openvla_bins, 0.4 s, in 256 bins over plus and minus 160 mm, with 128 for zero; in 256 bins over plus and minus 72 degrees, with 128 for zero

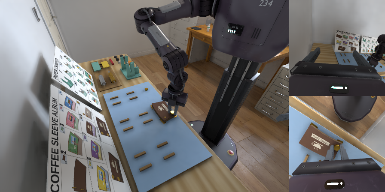R 143 78 714, 3 76 64, 88 28 -38, 20. L 375 100 329, -98 18 -6, -17 -73 66, 110. Base. Camera 571, -3 -77 -64

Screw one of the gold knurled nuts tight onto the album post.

128 128 128 128 127 127 80 128 128 128 128 128 128 255 128 128 128
